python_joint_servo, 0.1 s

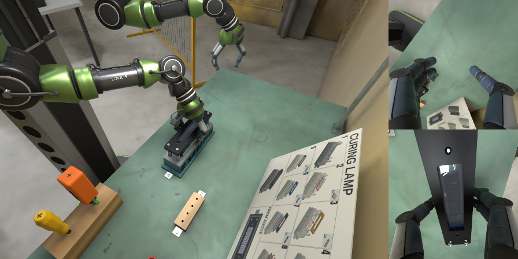R joints -37 -1 86 -35 -66 -113, 439 -22 94, -1 1 -100, -94 35 2, 50, tips 0 -33 145, 12 34 147, -12 34 146. L joints 3 0 104 -13 -67 -160, 525 266 207, -2 -1 -100, 93 37 -2, 63, tips 0 41 145, 12 -40 146, -12 -40 146. Torso joints 839. Base. Camera 543 -471 622, -13 66 -74, 98 20 1
right.servo_j([-0.646, -0.021, 1.507, -0.619, -1.153, -1.974])
right.gripper.move(0.050)
right.move_thumb(0.000, -0.033, 0.145)
right.move_index(0.012, 0.034, 0.147)
right.move_middle(-0.012, 0.034, 0.146)
left.servo_j([0.053, 0.006, 1.808, -0.218, -1.169, -2.801])
left.gripper.move(0.063)
left.move_thumb(0.000, 0.041, 0.145)
left.move_index(0.012, -0.040, 0.146)
left.move_middle(-0.012, -0.040, 0.146)
torso.move(0.839)
base.move(0.000, 0.000, 0.000)

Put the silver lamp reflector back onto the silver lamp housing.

right.servo_j([-0.646, -0.021, 1.509, -0.619, -1.153, -1.975])
right.gripper.move(0.035)
right.move_thumb(0.000, -0.009, 0.138)
right.move_index(0.012, 0.015, 0.142)
right.move_middle(-0.012, 0.015, 0.142)
left.gripper.move(0.064)
